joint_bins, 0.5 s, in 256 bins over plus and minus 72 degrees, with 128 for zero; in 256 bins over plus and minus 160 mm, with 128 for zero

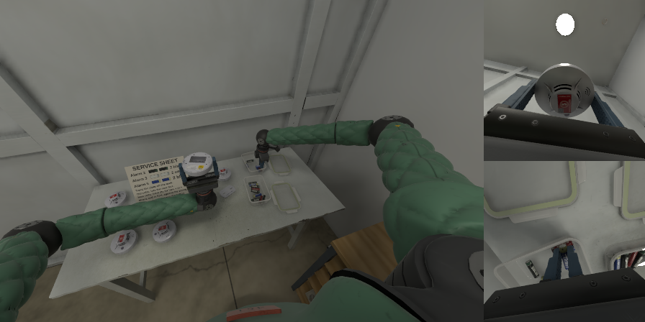R joints 79 51 -104 91 81 -68 -41, 806 -356 52, 0 -1 -100, -99 11 0, 13. L joints 58 30 -96 110 -125 -100 -84, 568 -2 377, 0 -1 100, 0 -100 -1, 99. Torso joints 753. Base. Head -17 42. Camera 145 -28 758, 70 -22 -68, -29 -96 0

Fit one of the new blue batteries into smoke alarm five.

143 131 130 140 133 111 138 0 128 128 128 128 128 128 128 207 127 128 128 128 128 128
